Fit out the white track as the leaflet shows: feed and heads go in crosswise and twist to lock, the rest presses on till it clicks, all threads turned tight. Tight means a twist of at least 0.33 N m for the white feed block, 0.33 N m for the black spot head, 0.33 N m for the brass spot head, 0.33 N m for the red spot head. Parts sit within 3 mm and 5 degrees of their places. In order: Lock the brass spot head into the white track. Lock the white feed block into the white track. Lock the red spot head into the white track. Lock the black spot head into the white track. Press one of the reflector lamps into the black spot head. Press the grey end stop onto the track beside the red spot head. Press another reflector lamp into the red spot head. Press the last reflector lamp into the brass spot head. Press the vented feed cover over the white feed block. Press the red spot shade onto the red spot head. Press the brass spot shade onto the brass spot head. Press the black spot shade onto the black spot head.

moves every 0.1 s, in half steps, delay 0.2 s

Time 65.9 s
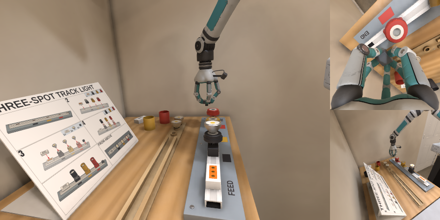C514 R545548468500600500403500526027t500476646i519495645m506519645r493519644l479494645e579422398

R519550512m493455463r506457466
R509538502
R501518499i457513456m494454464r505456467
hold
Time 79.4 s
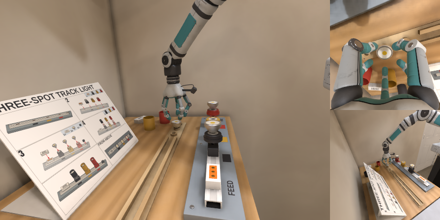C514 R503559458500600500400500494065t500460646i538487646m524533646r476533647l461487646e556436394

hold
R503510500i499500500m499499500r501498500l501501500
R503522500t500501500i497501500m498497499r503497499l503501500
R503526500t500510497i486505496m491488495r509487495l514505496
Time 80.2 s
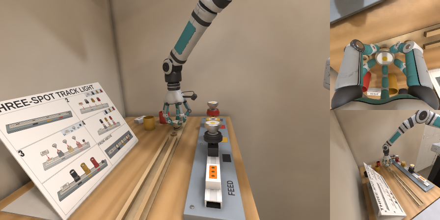C514 R503565458500600500400500494051t500465645i531490645m520527645r481526645l468490645e555440396

Ri506498502
Rt500501501i500500501m500500501r500500501l500500501
Rt500505500i495502500m497496500r503495500l505502500
Rt500509500i491503500m495493500r506492500l509503500
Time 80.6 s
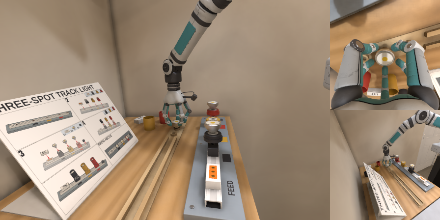C514 R503565458500600500400500494059t500462647i536488647m522530647r478530646l464488646e555440396

Rt500511500i489504500m493491500r507491500l511503500
Rt500506500i495502500m497495500r503496500l505502500
Rt500514493i480506490m488483490r512483490l520506490
Rt500528481i462512472m477468472r523468472l538512472
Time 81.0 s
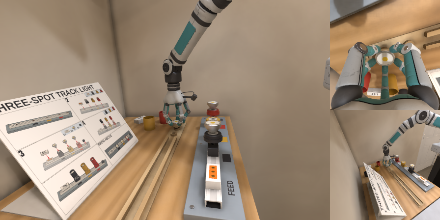C514 R503565458500600500400500494046t500469648i529491648m518525648r482525647l470491647e555440396

Rt500537472i453515457m471460457r529460457l547515457
R501494499m472462460r528461459l546514459
R503476497t500536475i455515460r528461460
R504456496l546513460
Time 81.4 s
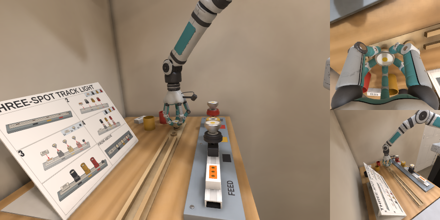C514 R503565458500600500400500494042t500471645i527491646m517523645r483524645l472492646e555440396

R513434485
R524422470
R537424455
R545436443
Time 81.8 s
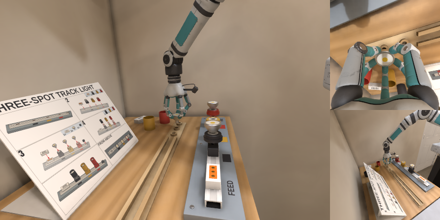C514 R505555456500600500400500494042t500471645i527491646m517523645r483524646l472492646e557433393

R550446435
R554454430
R557464427
R559472424
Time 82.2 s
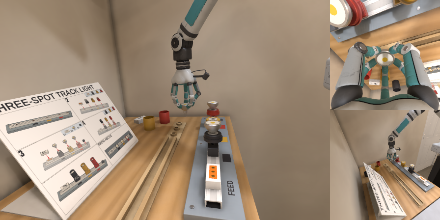C514 R515541443499600500400499494042t500471645i527491646m517523645r483524646l472492646e565416384

R559480424
R559486427
R554498433
R545508443
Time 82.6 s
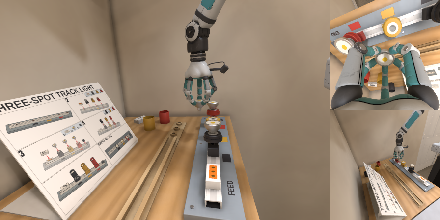C514 R528536426500600500400500494042t500471645i527491646m517523645r483524646l472492646e574403372

R529520464
R516524482
R507516493r527460459l546512460
hold
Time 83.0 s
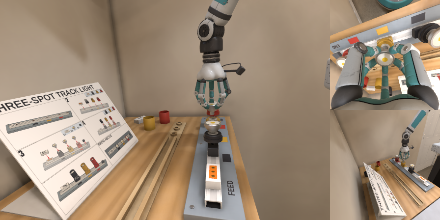C514 R536540416500600500400500494042t500471645i527491646m517523645r483524646l472492646e579399366

hold
hold
R503506500
R501514501
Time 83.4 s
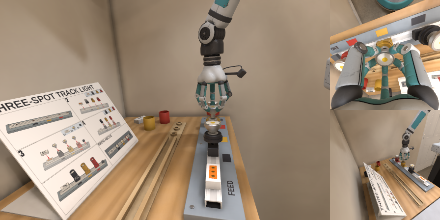C514 R536540415500600500400500494042t500471645i527491645m517523645r483523645l472491646e578399367

R501516501
R503514500
R503508500
hold
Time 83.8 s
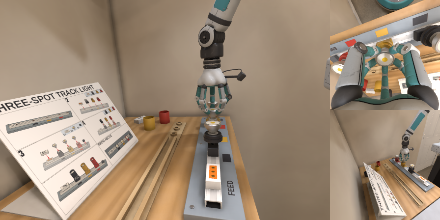C514 R536544416500600500400500494042t500471645i527491645m517523645r483523645l472491646e577400369

R503502500500502500500
hold
hold
R503510500
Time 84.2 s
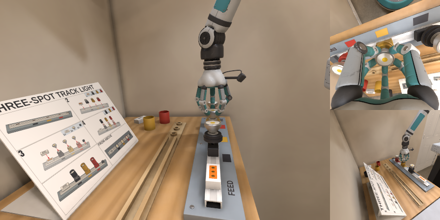C514 R536544416500600500400500495042t500471645i527491645m517523645r483523645l472491646e577401369

R503516500
R501520499t500535476i455514461m473463463r527461460
R503526500t500536475m473462461r528462461l546514461
R503528500
hold
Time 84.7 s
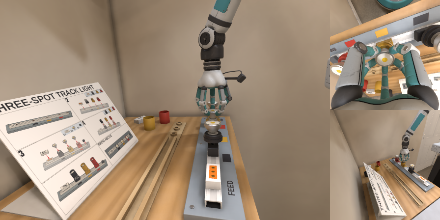C514 R536544416500600500400500495041t500471645i527491645m516523645r483523645l472491645e576401369

R503520500
R503510500
R503502500
R503494500
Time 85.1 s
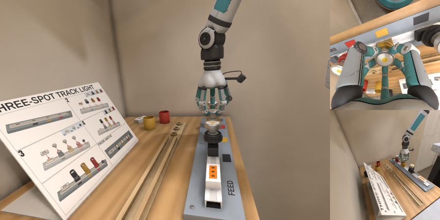C514 R536544416500600500400500495042t500471645i527491645m517523645r483523645l472492645e576401369

R503494500
R503494500
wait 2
R503496500t500520490i473509485m484477485r517477485l528508485
R503498500t500499500i499500500m500499500r500499500l501500500
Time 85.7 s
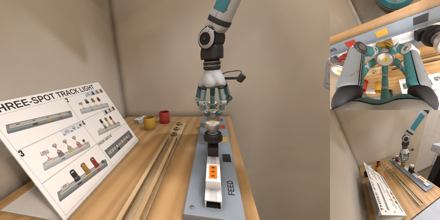C514 R536544416500600500400500495042t500471645i527491645m517523645r483523645l472491645e577401369

Ri500500501m500500501r500500501l500500501
Ri500500499m500500499r500500499l500500499
Rt500500499i499500499m500499499r500500499l500500499
R503498500i500500499m500500499
R497480503t500496500i504499500m502503500r498503500l496499500
R486462509500504500500t500489501i510496500m506508500r494508500l491496500
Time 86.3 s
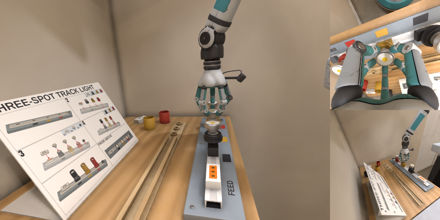C514 R536544416500600500400500495047t500468645i530491646m518525646r481526646l469491646e577400369

R457460524500516500500t500485501i514495500m508511501r492511501l488495501
R430472537500526500500t500486501i514495501m509512501r492511501l487495501
R415486548500530500500t500488501i512496501m508511501r493510501l488496501
R412494551500532500500t500489500i511496500m507510500r493510500l489496500
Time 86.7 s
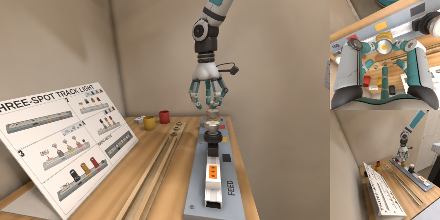C514 R529537419500600500400500503068t500456646i540487646m524533646r476534646l460487646e577400367

R411498549499532501500t500492500i509497500m506508500r494508500l491497500
R411502549500530503500
R412506548501528501500
R414510549501528501500
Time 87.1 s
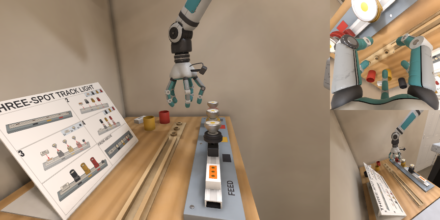C514 R509536431500600499404500527094t500444646i552483647m532544647r468544647l448483647e567408374

R414514549501528501500
R414518549501528501500
R414522549501526501500
R416528546500524503500
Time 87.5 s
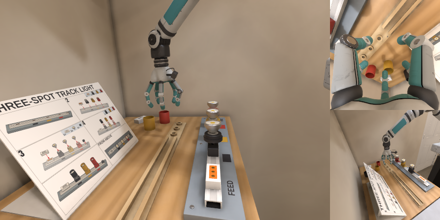C514 R489539441500600500412501547097t500443646i554482647m533546647r467546647l446482647e555422381

R427534540500520503500
R442538532501516501500
R463538521
R482534511
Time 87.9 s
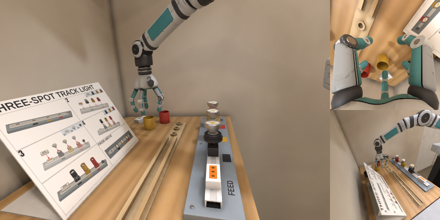C514 R472546451500600499421501562097t500443646i554482647m533546647r467546647l446482647e545444388

R496518504
hold
hold
hold
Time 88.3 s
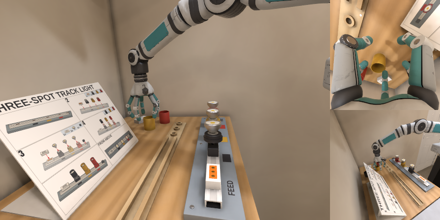C514 R468552453500600500423500563097t500443646i554482647m533546647r467546647l446482647e541457390

hold
R501498499 B502498500
B508490500
B517480500
B526470500
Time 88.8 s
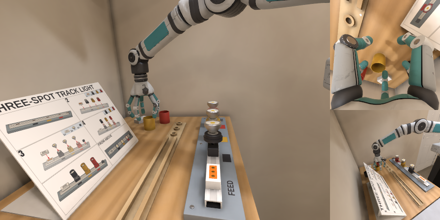C514 R468552453500600500423500563097t500443646i554482647m533546647r467546647l446482647e541457391

B533462500
B537457500
B539455501
B538455501
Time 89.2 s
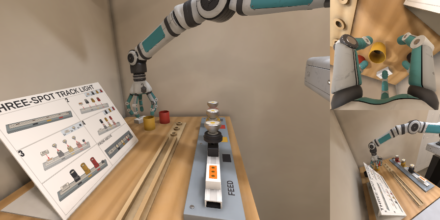C514 R464552469500600500423500563098t500443646i554482647m533546647r467546647l446482647e537458406

B536458500
B531464500
B525471500
B517480500
